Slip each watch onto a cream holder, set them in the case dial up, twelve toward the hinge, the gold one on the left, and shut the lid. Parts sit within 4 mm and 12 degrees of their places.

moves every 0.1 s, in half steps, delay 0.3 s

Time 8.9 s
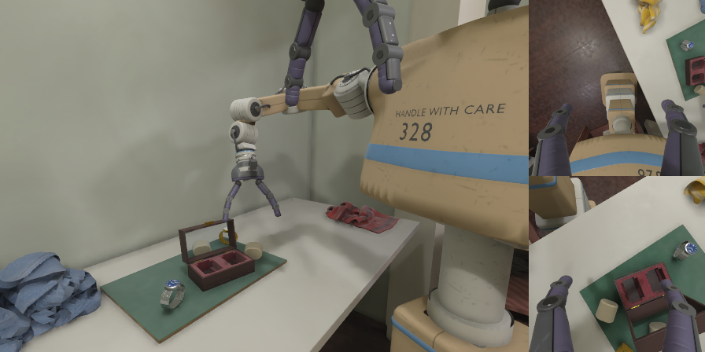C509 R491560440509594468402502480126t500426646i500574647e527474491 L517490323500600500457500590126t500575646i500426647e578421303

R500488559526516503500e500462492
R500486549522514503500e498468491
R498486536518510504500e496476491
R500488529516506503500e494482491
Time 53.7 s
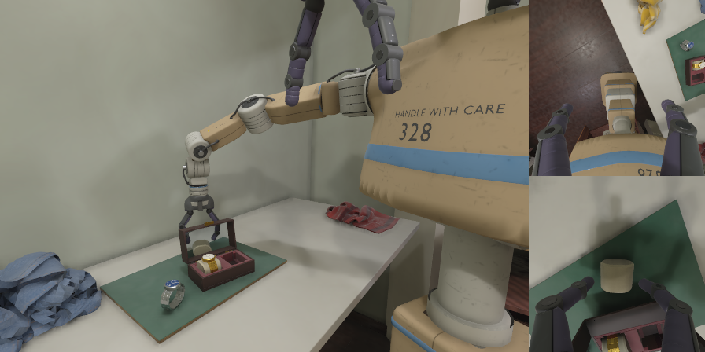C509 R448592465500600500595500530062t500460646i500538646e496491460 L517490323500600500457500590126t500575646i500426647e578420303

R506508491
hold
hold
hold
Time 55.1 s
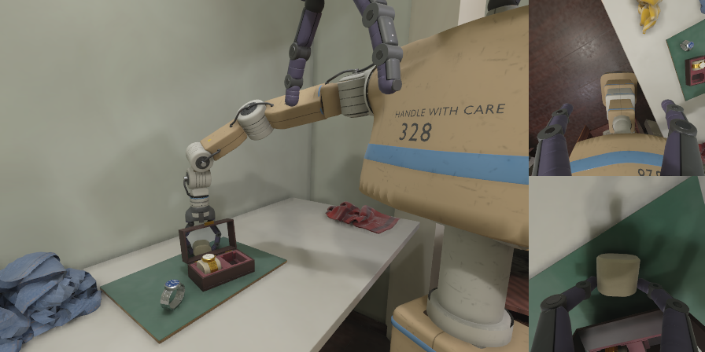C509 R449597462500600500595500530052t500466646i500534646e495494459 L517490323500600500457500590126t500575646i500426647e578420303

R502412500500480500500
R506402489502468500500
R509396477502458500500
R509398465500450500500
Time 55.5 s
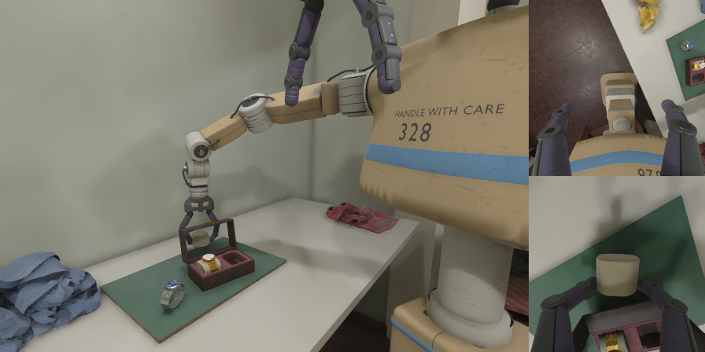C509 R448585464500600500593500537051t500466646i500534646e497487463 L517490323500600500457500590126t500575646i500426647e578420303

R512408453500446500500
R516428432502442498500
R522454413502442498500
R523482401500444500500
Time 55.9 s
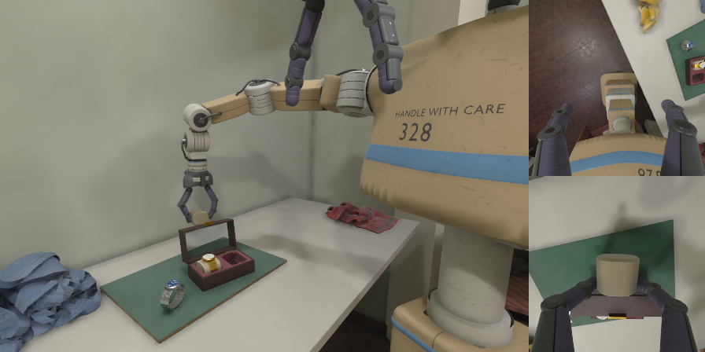C509 R450563455498600500571501571051t500466646i500534646e500475468 L517490323500600500457500590126t500575646i500426647e578420303

R524506397500448500500e477490463
R523524401500458500500
R522532403498468500500
R522538406498482500500
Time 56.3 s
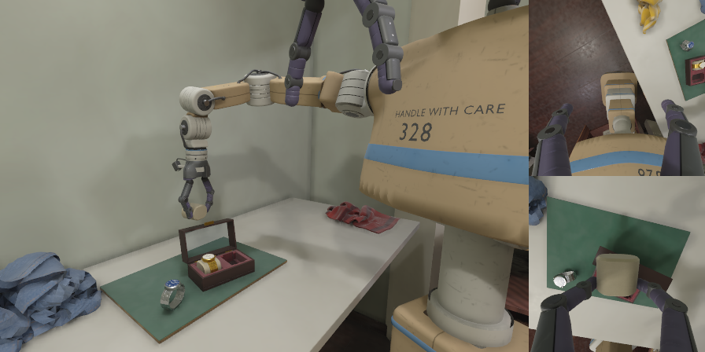C509 R454560437498600501541500591051t500466646i500534646e497471463 L517490323500600500457500590126t500575646i500426647e578421303

R522544404
R521546410
R521548410
R519544418
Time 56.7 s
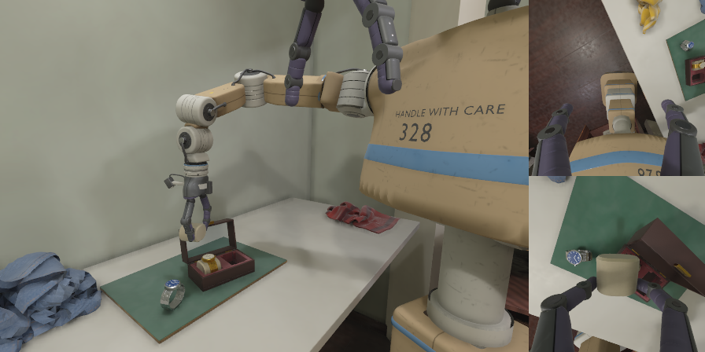C509 R459570415498600501527499596051t500466646i500534646e491474452 L517490323500600500457500590126t500575646i500426647e578421304

R520540426
R516530442
R511520457
R506508479
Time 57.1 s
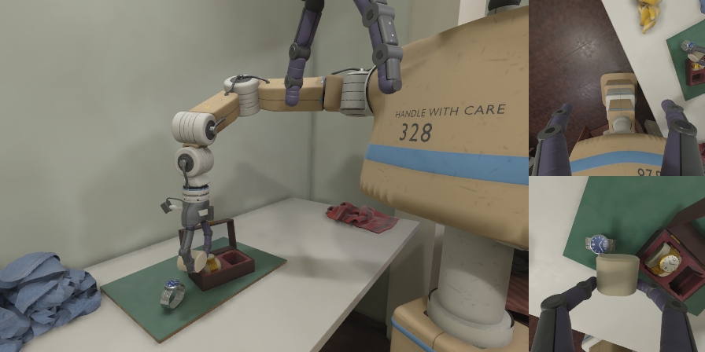C509 R462580398498600501527500596051t500466646i500534646e487481438 L517490323500600500457500590126t500575646i500426647e578421304

hold
hold
R502496498
R502500498
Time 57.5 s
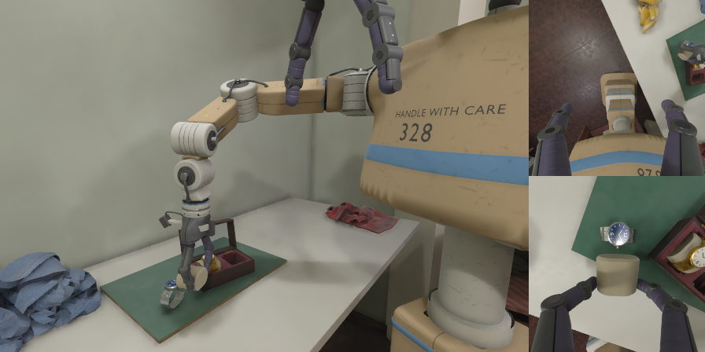C509 R463583394498600501527500596051t500466646i500534646e486483433 L517490323500600500457500590126t500575646i500426647e578421304

R505514497500502500500
R505530497
R505544497500502500500
R505552497500504500500
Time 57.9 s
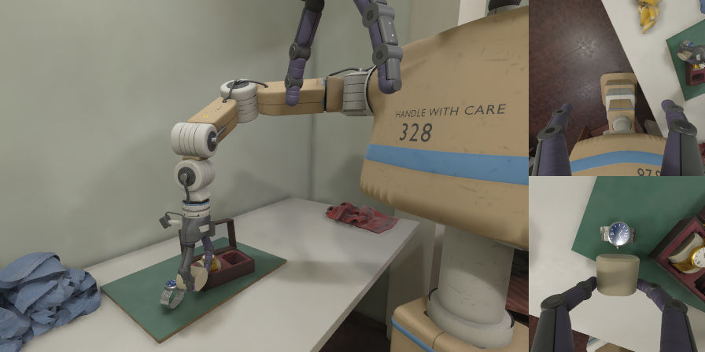C509 R463585394498600501528500596051t500466646i500534646e486484433 L517490323500600500457500590126t500575646i500426647e578421304

R502542500
R495528503
R487510505
R480500506
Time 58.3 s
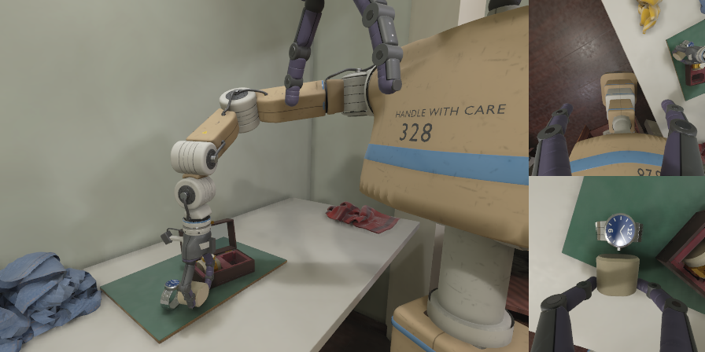C509 R463594393499600501530500596051t500466646i500534646e487491430 L517490323500600500457500590126t500575646i500426647e578421304

R476496507
R474496507
R474496507
R476496509
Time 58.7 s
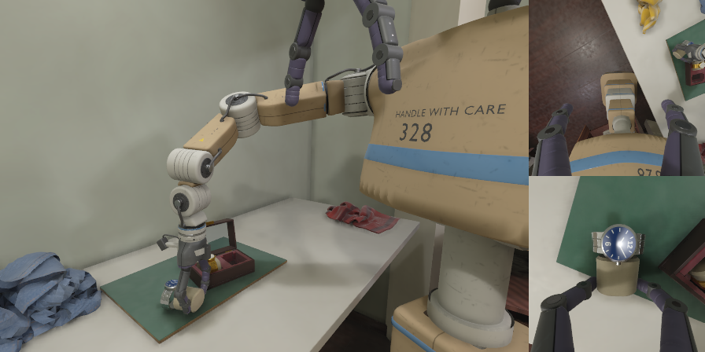C509 R459596395499600501529500596051t500466646i500534646e487492428 L517490323500600500457500590126t500575646i500426647e578421304

R478496508
R480496506
R491494504
hold
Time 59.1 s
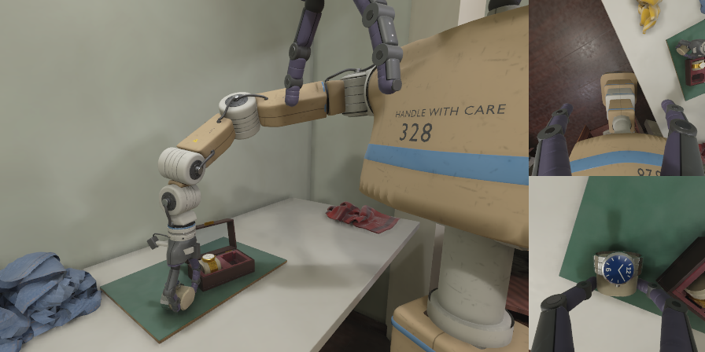C509 R453596397499600500529500596051t500466646i500534646e487493425 L517490323500600500457500590126t500575646i500426647e578421304

R502496500
hold
hold
hold
hold
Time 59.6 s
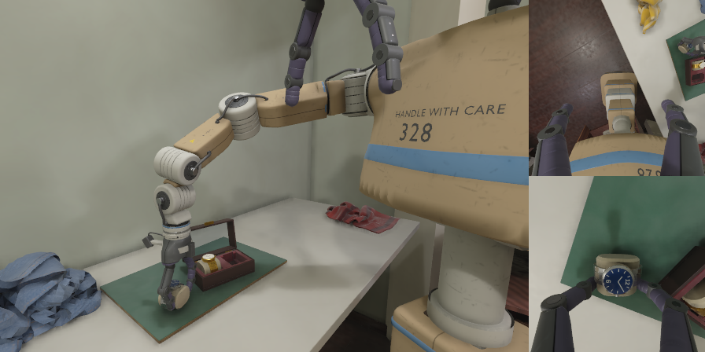C509 R451596397499600500529500596051t500466646i500534646e487493424 L517490323500600500457500590126t500575646i500426647e578420304

hold
R506498501
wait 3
Rt500509499i500487498
Rt500501500i500499500
R504490499t500498500i500502500
R502480498t500496500i500504500
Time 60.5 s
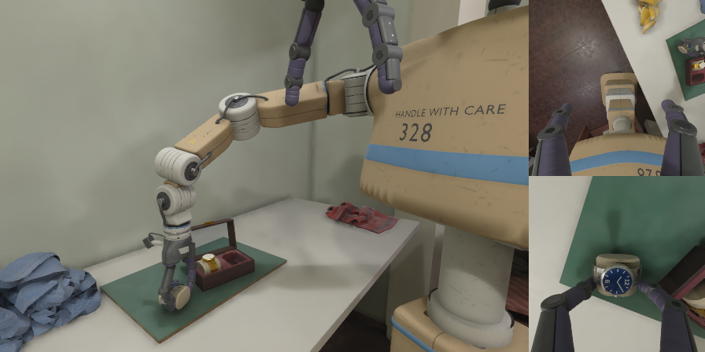C509 R451596397499600501529500596051t500466646i500534646e487493425 L517490323500600500457500590126t500575646i500426647e578421304

R502466500t500494500i500505500
R500456502500502500500i500505500
R493456503500510500500t500498500i500503500
R487464503500524500500
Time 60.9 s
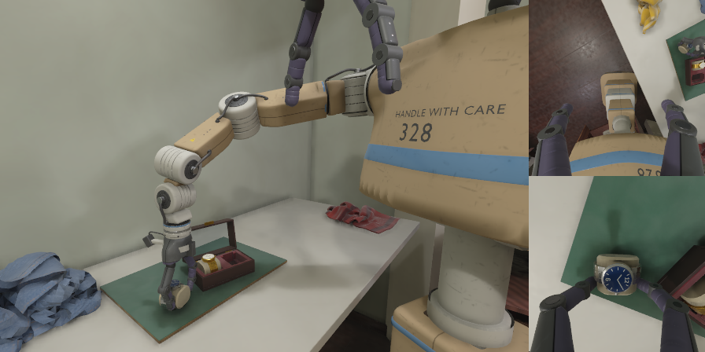C509 R451594397499600501529500596058t500462646i500537646e487491426 L517490323500600500457500590126t500575646i500426647e578421304

R491480504500552498500
R495498503500580498500
R498506502500596500500
R500506500500596500500
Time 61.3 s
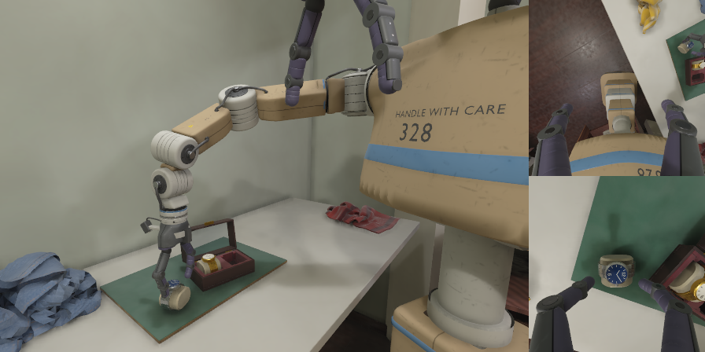C509 R449587398499600500542500591065t500459646i500540646e486488427 L517490323500600500457500590126t500575646i500426647e578421304

R502506500500596500500
R502506500500596500500
R502506500500596500500
R504508501500590500500
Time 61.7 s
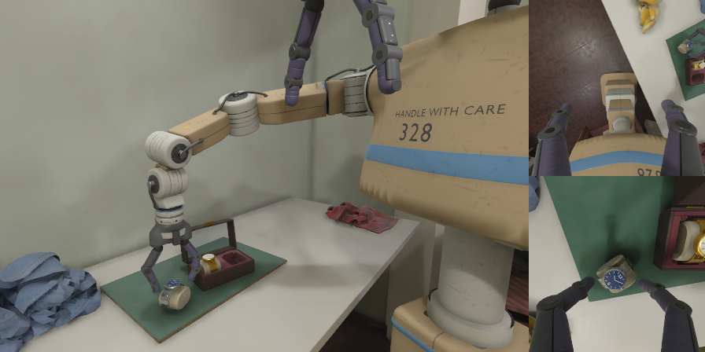C509 R447588398500600501590500544065t500459646i500540646e487493425 L517490323500600500457500590126t500575646i500426647e578420304

R504514501500560502500
R504518501500530502500
R504512501500512500500
hold
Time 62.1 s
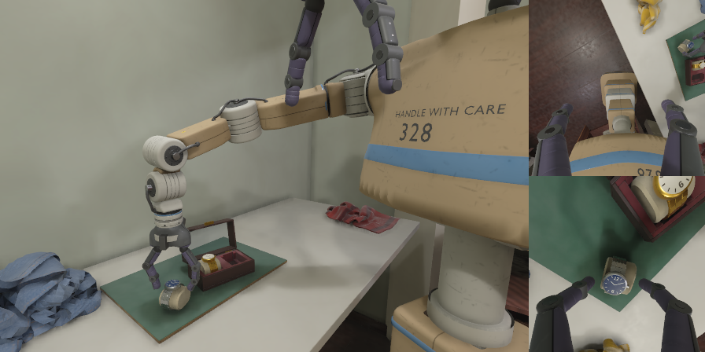C509 R447591399500600500598500479065t500459646i500540646e488497424 L517490323500600500457500590126t500575646i500426647e578420304

hold
hold
hold
R502496500t500505500i500495500
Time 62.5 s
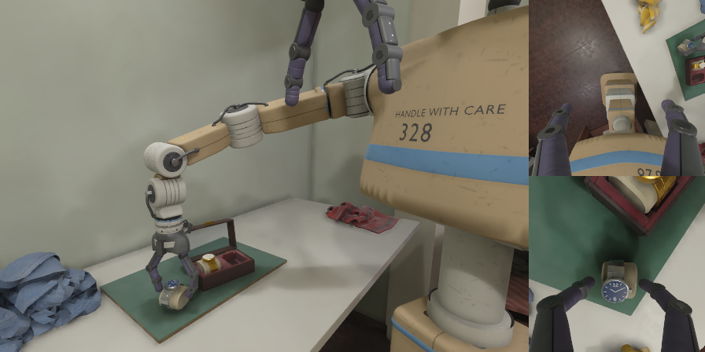C509 R447593399500600500596500471065t500459646i500540646e488499423 L517490323500600500457500590126t500575646i500426647e578420304

R500498500
Rt500505500i500495500
Rt500505500i500495500
Rt500505500i500495500
Rt500505500i500495500
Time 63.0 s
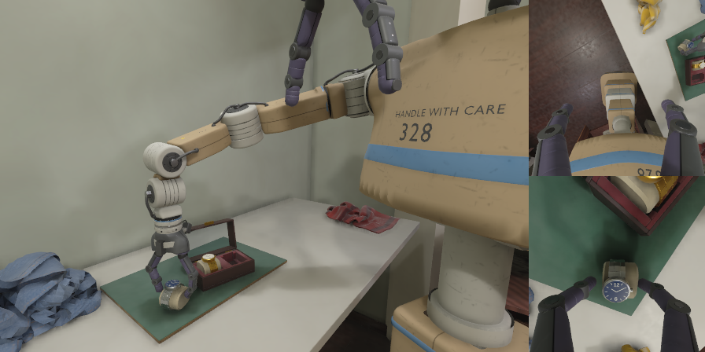C509 R446593399500600500596500471057t500463646i500537647e488499422 L517490323500600500457500590126t500575646i500426647e578421304

Rt500505500i500495500
Rt500504499i500494499
Rt500512497i500482495
Rt500519494i500470490
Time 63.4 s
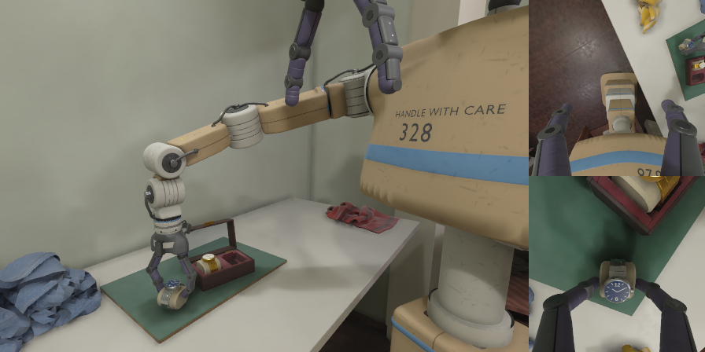C509 R446593399500600500596500471047t500469646i500532647e488499422 L517490323500600500457500590126t500575646i500426647e578421304

R506486501t500522493i500467488
R510468502t500523493
R522452513500494500500
R541442529500484500500i500467489e500460580
R560444545500470500500
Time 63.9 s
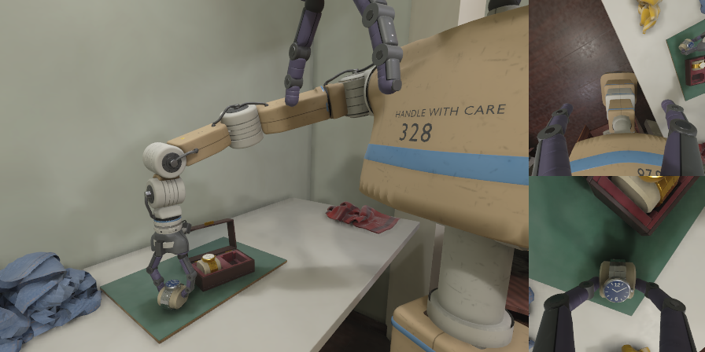C509 R447591399500600500596500471044t500470646i500530646e488497424 L517490323500600500457500590126t500575646i500426647e578421304

R576446557500454500500e519458606
R585452565500444498500e524458599
R586460569500438498500e535466595
R582470575500434498500e542478591
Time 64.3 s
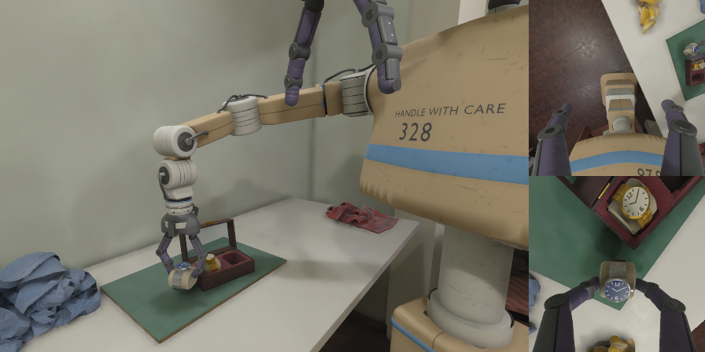C509 R457580408499600500600501492044t500470646i500531646e489489445 L517490323500600500457500590126t500575646i500426647e578420304

R576482583501434496500
R558498586501442496500
R534516581500454498500
R515524564500468498500
